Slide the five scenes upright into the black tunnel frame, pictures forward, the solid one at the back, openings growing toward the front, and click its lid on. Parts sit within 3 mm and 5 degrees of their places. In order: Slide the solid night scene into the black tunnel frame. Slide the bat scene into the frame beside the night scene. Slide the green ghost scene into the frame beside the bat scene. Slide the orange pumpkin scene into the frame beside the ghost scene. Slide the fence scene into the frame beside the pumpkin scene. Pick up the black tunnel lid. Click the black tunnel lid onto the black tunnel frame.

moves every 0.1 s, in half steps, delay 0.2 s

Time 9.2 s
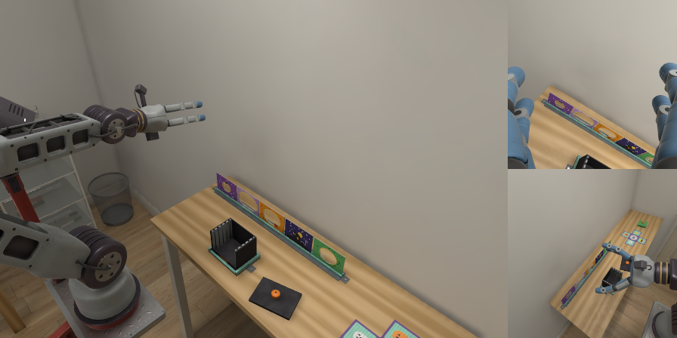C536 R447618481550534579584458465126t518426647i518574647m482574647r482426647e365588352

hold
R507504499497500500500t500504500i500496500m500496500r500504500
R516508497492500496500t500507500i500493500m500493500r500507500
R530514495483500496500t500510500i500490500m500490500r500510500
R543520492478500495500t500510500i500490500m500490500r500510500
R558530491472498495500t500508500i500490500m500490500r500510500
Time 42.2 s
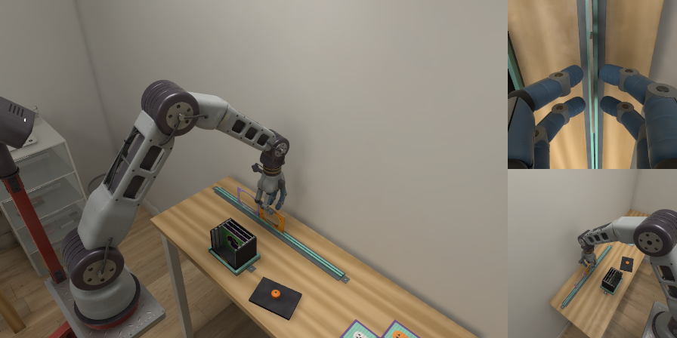C536 R514709487499600500571501570013t518485646i518514646m482514646r482486646e451592442

Rt500501500i500501500m500500501r500500501
Rt500503499i500496499m500496499r500505499
Rt500498502i500502502m500503502r500498502
Rt500503501i500498501m500498501r500502501
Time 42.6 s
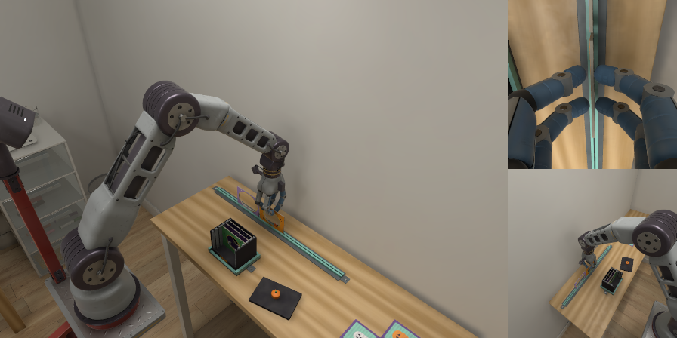C536 R514710487499600500571501570008t518487646i518511645m482511645r482488646e451592442

Ri500497501m500497501r500503501
Rt500505500i500496500m500496500r500505500
Rt500505500i500495500m500495500r500506500
Rt500505500i500495500m500495500r500505500
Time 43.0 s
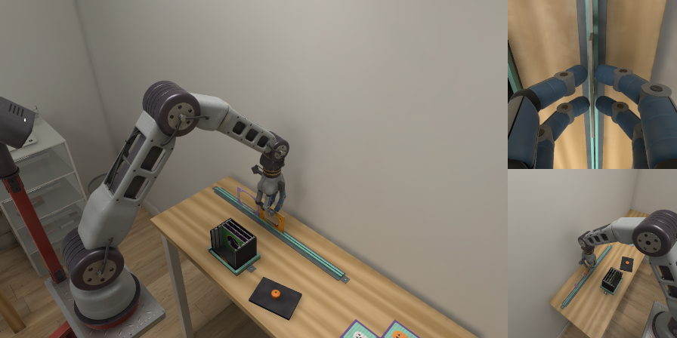C536 R514710487499600500571500570004t518489647i518509646m482510647r482490647e451592442

Rt500501499i500498499m500498499r500502499
Rt500508496i500488494m500488494r500513494
Rt500515491i500478487m500478487r500523486
Rt500520489i500472483m500472483r500529482
Rm500473484
R500498500t500518490
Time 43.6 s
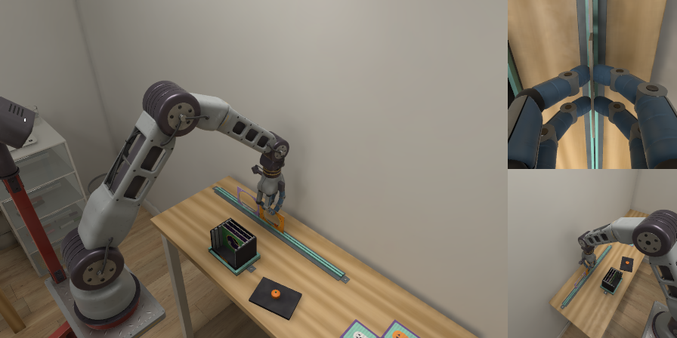C536 R514710487499600500571500570000t518493646i518507646m482507646r482493646e451592442

R500486500
R499468498
R491448492
R484434484
R474422475
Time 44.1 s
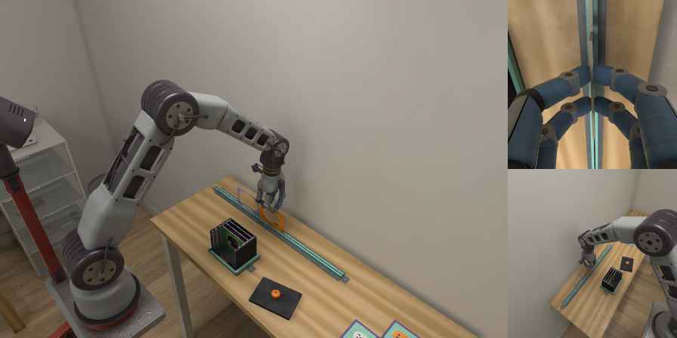C536 R514707487499600500571500570000t518493646i518506646m482506646r482493646e450591441

R465416464
R453420453
R444434446
R434456438
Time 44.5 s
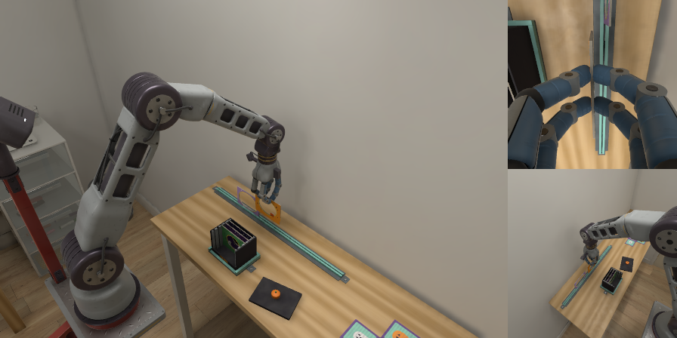C536 R509692482500600500571500570000t518493646i518506646m482506646r482494646e441583434

R430472433
R428488430
R428498430
R433506436
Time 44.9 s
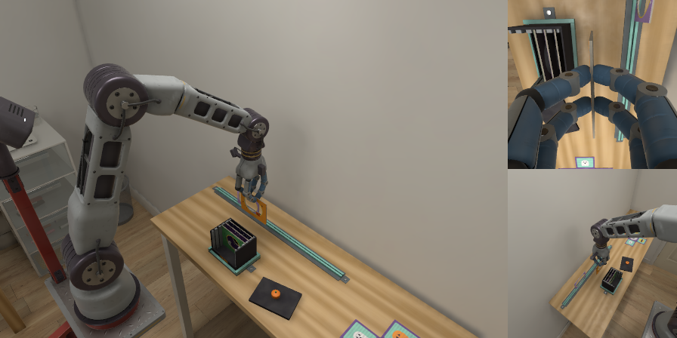C536 R496682470500600500571500570000t518493646i518506646m482506646r482494646e426575423

R442508447
R459508461
R474506475
R487504488
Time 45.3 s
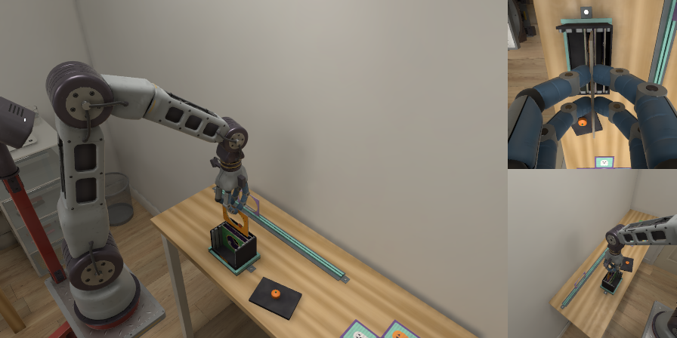C536 R482682457500600500571500570000t518493646i518506646m482506646r482494646e413571414

hold
hold
hold
R501508502
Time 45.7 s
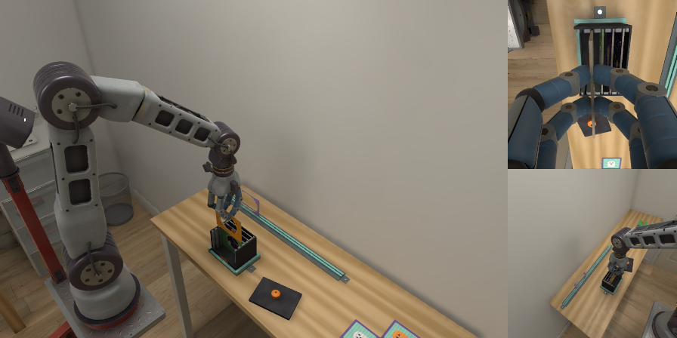C536 R478683453500600500571500570000t518493646i518506646m482506646r482494646e410570411

R501514502499502498500
R500518500
R500518500
R500526500
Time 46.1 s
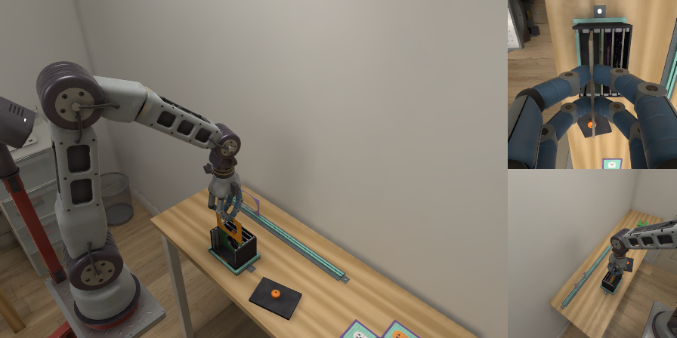C536 R479685453500600499572500569000t518493646i518506646m482506646r482494646e411570412

R500534500
R500548500
R500556500
R499558498
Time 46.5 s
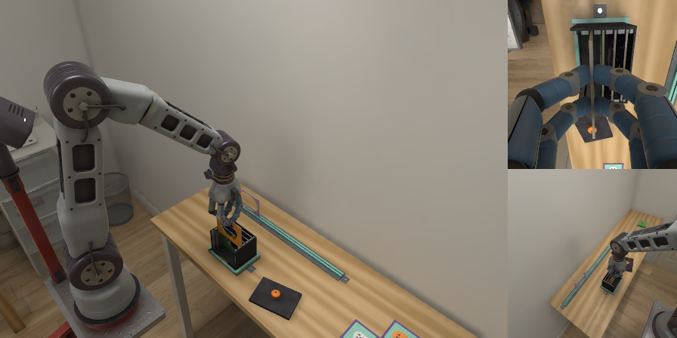C536 R479691453500600499572500569000t518493646i518506646m482506646r482494646e414571414

R500552500
R500542500
R500528500
hold
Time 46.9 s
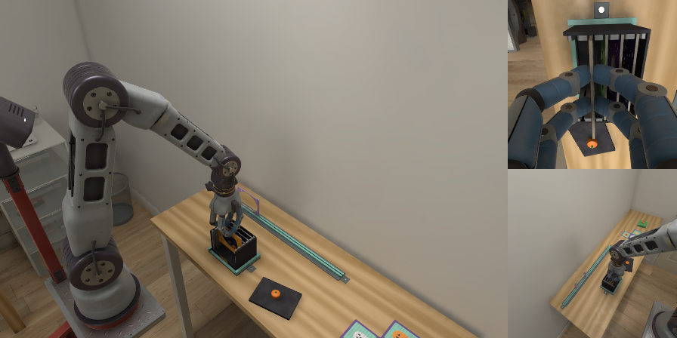C536 R479702453500600499572501569000t518493646i518506646m482506646r482494646e421573418

R500504500
hold
hold
Rt500513493i500479488m500479488r500521488
Rt500505498i500492497m500493497r500508497
